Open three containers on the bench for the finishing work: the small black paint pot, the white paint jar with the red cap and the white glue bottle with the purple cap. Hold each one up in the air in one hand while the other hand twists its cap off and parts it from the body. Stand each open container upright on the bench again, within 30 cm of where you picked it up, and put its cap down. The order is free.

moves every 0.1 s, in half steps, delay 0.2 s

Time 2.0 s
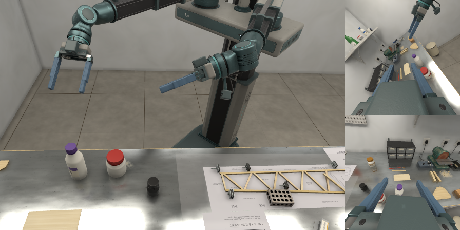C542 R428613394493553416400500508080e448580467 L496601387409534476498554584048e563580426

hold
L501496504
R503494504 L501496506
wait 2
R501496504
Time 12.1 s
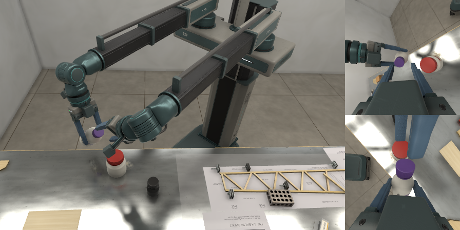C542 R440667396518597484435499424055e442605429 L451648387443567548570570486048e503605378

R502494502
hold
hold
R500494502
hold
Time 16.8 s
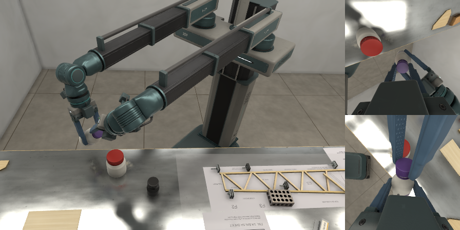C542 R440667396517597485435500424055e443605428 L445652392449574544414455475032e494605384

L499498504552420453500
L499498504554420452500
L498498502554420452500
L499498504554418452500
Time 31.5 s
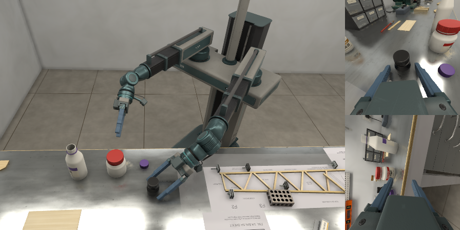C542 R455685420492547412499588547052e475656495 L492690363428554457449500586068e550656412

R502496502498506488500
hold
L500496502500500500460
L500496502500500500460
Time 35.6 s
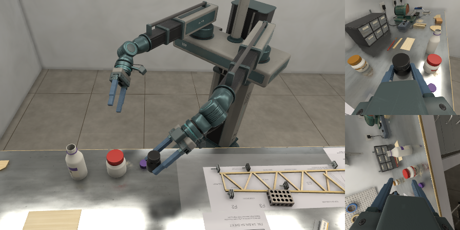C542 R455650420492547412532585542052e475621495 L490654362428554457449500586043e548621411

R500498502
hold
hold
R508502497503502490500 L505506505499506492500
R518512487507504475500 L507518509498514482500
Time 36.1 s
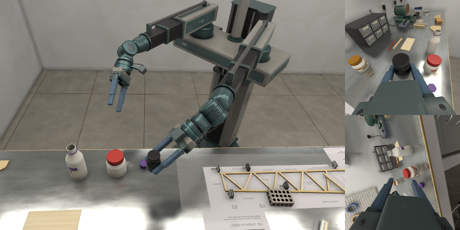C542 R455650420492547412532585542052e475620495 L490654362428554457449500586043e548620411

R532522471512510454500 L512538515494526471500
R545532460518514435500 L519554522494538458500
R552536453524518424500 L524562527496548452500
R558534448530522419500 L526560531497558450500
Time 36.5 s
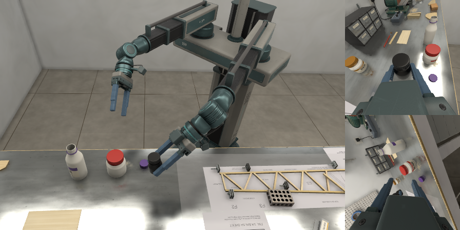C542 R460654415500553415554571545052e475620490 L492661364432564465463510592043e547620409

R562528447534526419500 L526552531500562454500
R566522447537528418500 L526544531503566459500
R568518447542528422500 L524534531507566465500
R569512442546530425500 L524524531510566470500
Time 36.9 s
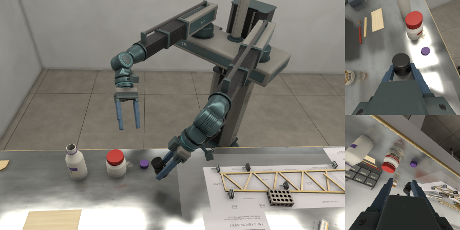C542 R473661403522565428589516542052e472620473 L497674370448585490510517598043e543620400

R571506440549532429500 L522514525511558476500
R569502442548530439500 L519504520510546485500
R562500451542522454500 L512500517509532491500
R551500461532516469500 L508496511505518495500
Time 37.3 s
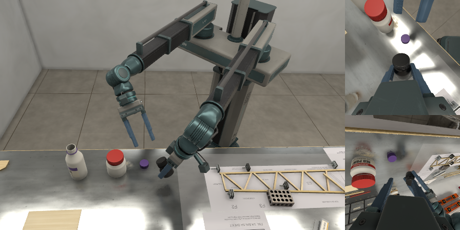C542 R488664391545570444588456516052e471620451 L502679375468594515554505584043e536620389

R533500475520510485500 L505496505502508498500
R520498485509504495500 L503494504
R509498495
hold
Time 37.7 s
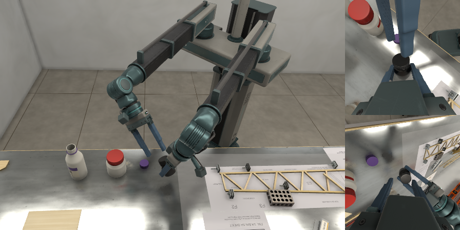C542 R497665383553571454579439496052e474620435 L504679377474594522565500576043e533620385

hold
R514498498499498504500
R527502490501496506500 L500496502
R525508491503496510500 L502496502500500498500
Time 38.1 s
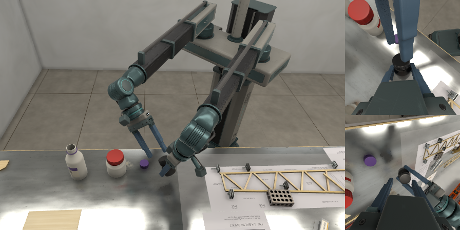C542 R498665382553572455579439495052e475620434 L504679377474594522565500576043e533620385

R515512492504496512500
R509510495503496510500
R508508497503496508500
R506504499503498508500
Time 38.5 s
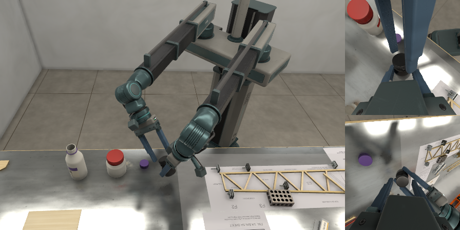C542 R503668379549576458583444497052e481620430 L504679377474594522565500576043e533620385

R504502499
R500498502500498502500
R500496502
R500496502 L498496502
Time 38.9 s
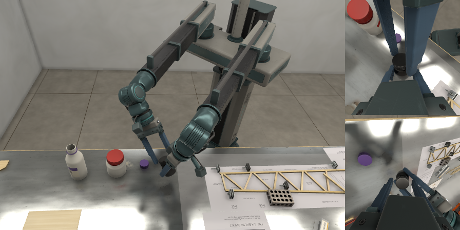C542 R504670379547579460585448497052e483620428 L504679377474594522565500576043e533620385

R500496502500500500460
R500496502500500500460
R502496502500500500460
hold
R500494502500500500463
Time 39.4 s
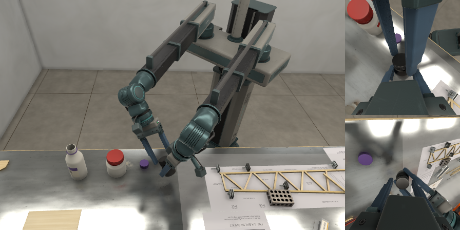C542 R504670379547579460585448498051e483620427 L504679377474594522565500576043e533620385

hold
R501494504496498503500
R501494504487480510500
R503494504475456522500
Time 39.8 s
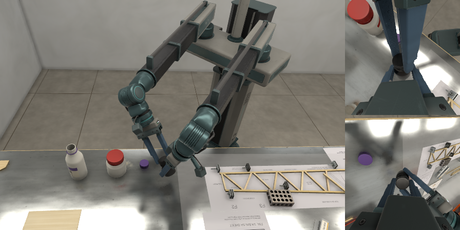C542 R504670379547579460586448498036e483620427 L504679377474594522565500576043e533620385

R503496504462434533500
R501496504453418541500
R500496502449412543500
R500496502450412545500
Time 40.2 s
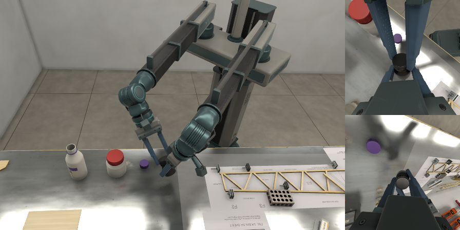C542 R504670379547579460587467537036e483620427 L504679377473594521564501577042e533620386

R502496502449416543500
R503496504451416543500
R503496504450414545500
R503496504450414545500
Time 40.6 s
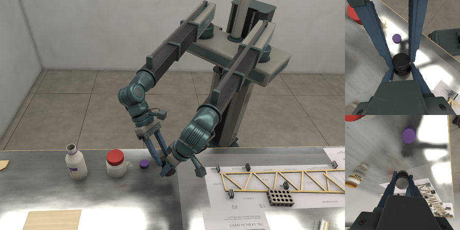C542 R504670379547579460548515586036e483620427 L504679377474594522565500576042e533620385

R503496504452416545500
R503496504452416545500
R503498504450414545500
R503498504450414545500
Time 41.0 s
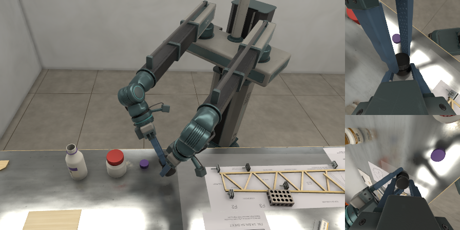C542 R504670379547579460480553582036e483620427 L504679377474594522565501576042e533620386

R503498504450414545500
R503498504452416545500
R503498504452416545500
R503498504450416545500
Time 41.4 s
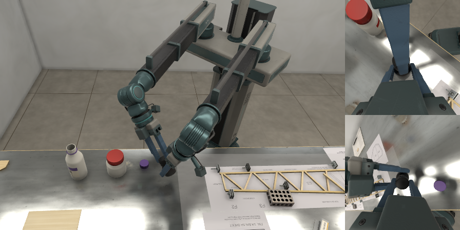C542 R504670378547579460424559527036e483620427 L504680377475594521565501576042e533620386

R503498504450416545500
R503498504450414545500
R501498504450414545500 L498492502502498502500
R501498504450416545500
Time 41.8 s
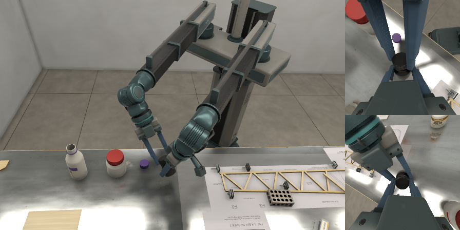C542 R504670378548579460415529456036e483620427 L504680377475595521565501576042e533620386

R501498504450416545500
R503498504450416545500
R502498502450414545500
R502498502452416545500
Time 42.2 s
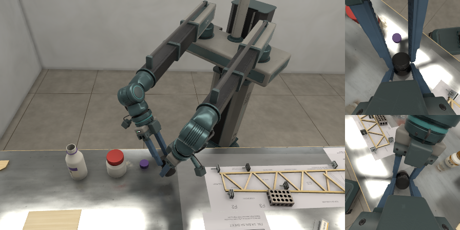C542 R504670379547578460457481412036e483620428 L504680377475595521565501576042e533620386

R502498502450414545500
R502498502452418545500
R502498502459430538500
R502498502468444529500
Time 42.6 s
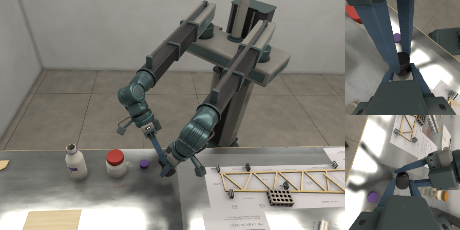C542 R504670379547578460525444421036e483620428 L504680377475595521565500576042e533620386

R500494502480468515500
R499490504490488503500
R495486507496500497500
R495486509495500495500
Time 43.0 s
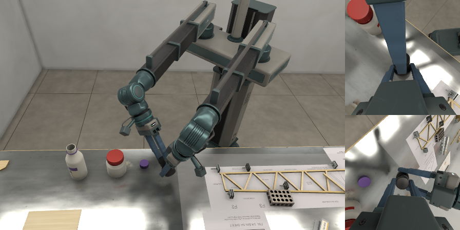C542 R503669379548578459558437448036e483620428 L504679377474594522565500576042e533620386

R497488506497500496500
hold
hold
hold
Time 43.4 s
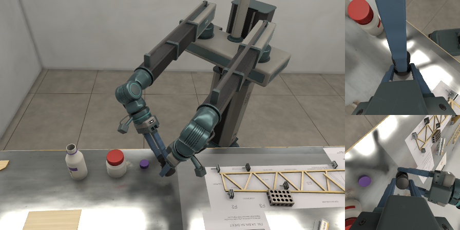C542 R503668380550576458556435449036e481620430 L504679377474594522565500576042e533620385

hold
R493488507499504494500
R484484516501510490500
R466492533516528482500
R454502547535546477500
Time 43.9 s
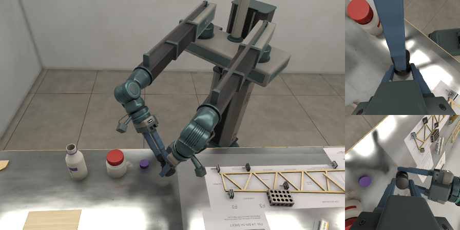C542 R502667380551574456553433448036e480620431 L504679377474594522565500576042e533620385

R467516555547560478500 L500496498498492502500
R488526558556570480500 L497494492495484505500
R512528563558574484500 L494492487491470509500
R529528565557576488500 L491488479490456513500
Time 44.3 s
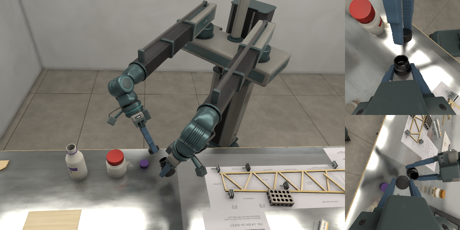C542 R494669390547578459518446418036e475620438 L504680376472594520561502579042e533620386

R537528562553580491500 L487482476489446520500
R535526552552586493500 L484474474489442526500
R521524536548588498500 L483466476492444529500
R509520519546588500500 L481460476496446533500
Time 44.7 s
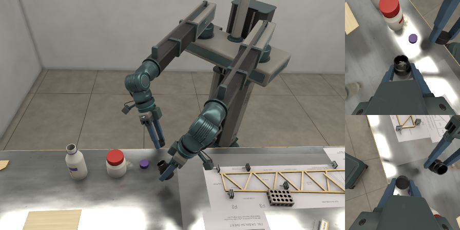C542 R500676403534589470461484409036e486620445 L501677371458591501531513594042e539620391

R497518504543590502500 L477454477499446536500
R487514496537592505508 L477448481499448538500
R480508489531592508500 L476442485502452542500
R476504483528588510500 L476438487504456542500
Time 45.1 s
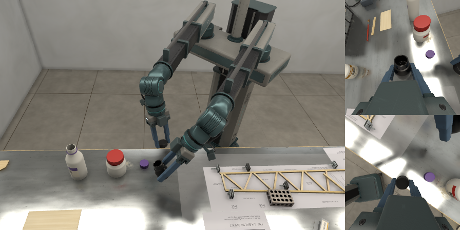C542 R501681406518597484413508451036e497620441 L497669366441578479487517598042e545620400

R477502481522574511500 L478442489503464538500
R480500483514558512500 L481452492502474532500
R485496490509540509500 L488464498503484522500
R491496493505526505500 L492474501502490514500
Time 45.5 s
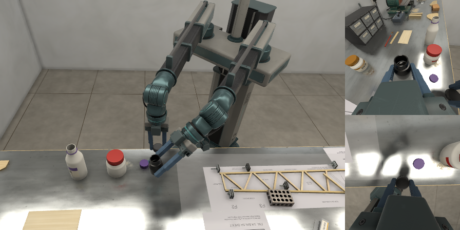C542 R496683402504600497401505510036e500620430 L492658362430560461455506589042e548620408

R496496499503512504500
R500496502 L498492502500498502500
hold
hold
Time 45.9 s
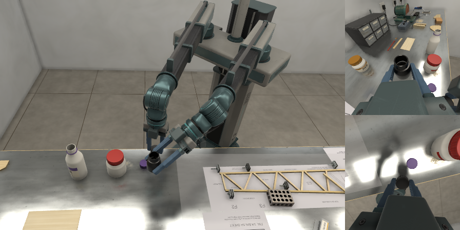C542 R495683400500600500404500527036e501620425 L490654362428554457449500586042e548620411

L501496504
hold
hold
hold
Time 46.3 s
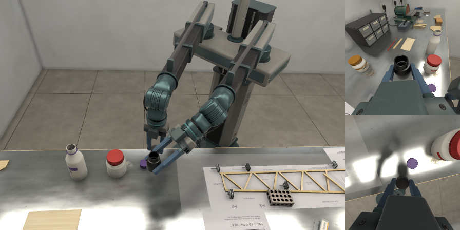C542 R495683400500600500404500526036e501620425 L490654362428554457449500586042e548620411

L501496504
hold
hold
hold
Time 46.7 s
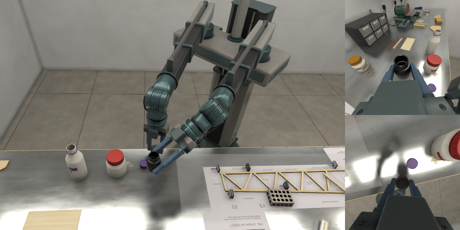C542 R495683400500600500404500526036e501620425 L490654362428554457449500586042e548620411

R500500502 L499500504
R500514502e498518500 L501512504e498518500
R500530502e498534500 L500528502e500534498
R500538502e498542500 L500536502e500542498
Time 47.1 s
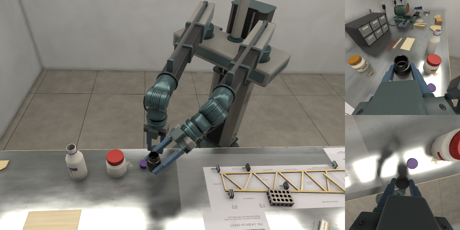C542 R495684400500600500404500526036e501620425 L490655362428554457449500586042e548620411

R500532502e498536500 L500532502e500536498
R501518504e498524500 L501518504e500524498
R501504504
hold
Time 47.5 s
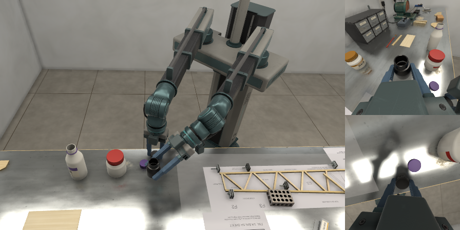C542 R495692400500600500404500526036e501628425 L490663362428554457449500586042e548628411

hold
hold
R500496502500500500522 L500496502
hold
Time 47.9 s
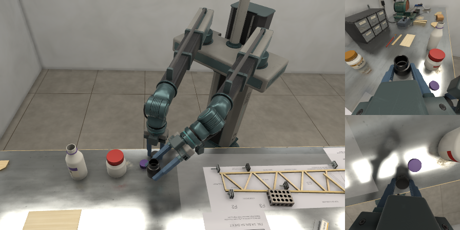C542 R495692400500600500404500526036e501629425 L490663362428554457449500586042e548629411

hold
hold
hold
hold
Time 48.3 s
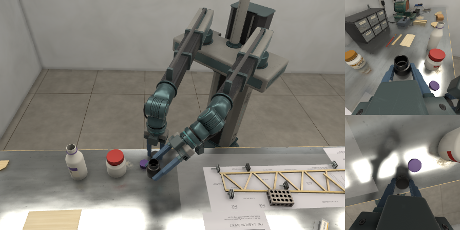C542 R495692400500600500404500526037e501629425 L490663362428554457449500586042e548629411

hold
hold
R500496502498500500500
R501496504492500501500
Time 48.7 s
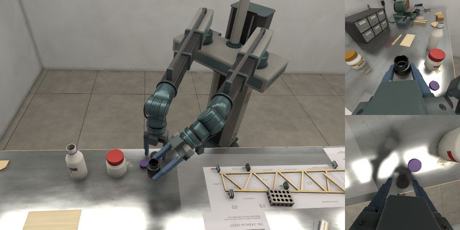C542 R495692400500600500404500526058e501629425 L490663362428554457449500586042e548629411

R501496506486500504500
R501492508475500507500
R501484510461500511500
R500474514453500512500
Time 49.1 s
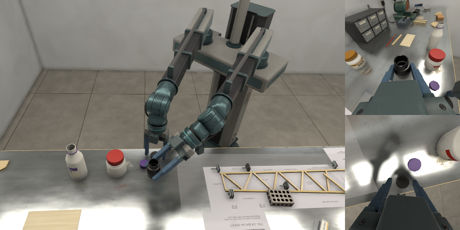C542 R495692400498600493404500526058e502629428 L490663362428554457449500586042e548629411

R494462515449498511500
R469452508447490509500
R440442502448482507500
R419436497450480505500
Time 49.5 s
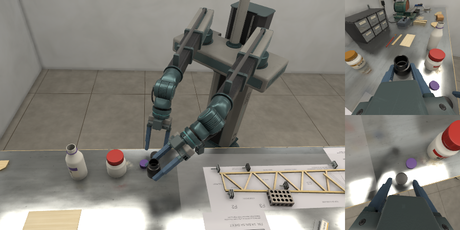C542 R494686403491591459403501525058e507629449 L490663362428554457449500586042e548629411

R410430494450478505522
R410426494452478504500
R415426495456480506500
R429436495465484507500
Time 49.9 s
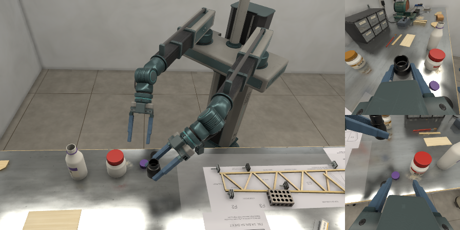C542 R476673401496570428400504509058e492629468 L490663362428554457449500586042e548629411

R443446498473488506500
R461460497480492503500
R478474499488496502500
R492484501494498501500
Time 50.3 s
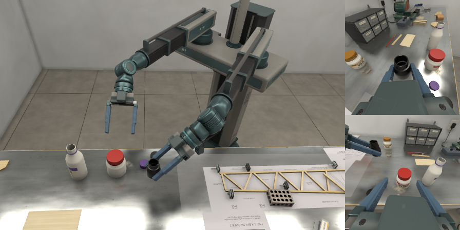C542 R461661400503551414400501497080e474629475 L490663362428554457449500586042e548629411

hold
hold
hold
R500500502 L500500502
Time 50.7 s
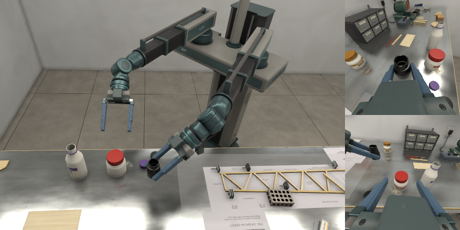C542 R459659400504547412400500496080e471629476 L490663362428554457449500586042e548629411

R500510502e500516498 L500510502e500516498
R500526502e500530498 L500526502e500530500
R500542502e500540498 L500540502e498540498
R500552502e499544496 L500550502e496544497
